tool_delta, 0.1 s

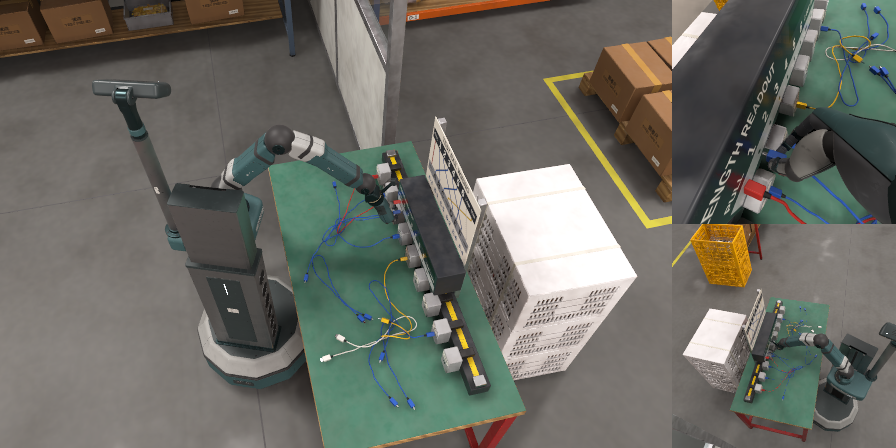R 196 1719 1357, 45 68 58, 15 58 -80, 1, tips 17 36 124, 16 59 126, 6 45 62. Base. Camera 1874, -2 80 60, 100 2 0

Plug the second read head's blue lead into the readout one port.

R507500504500500500499t500514495i502484495m500500500 B500500500
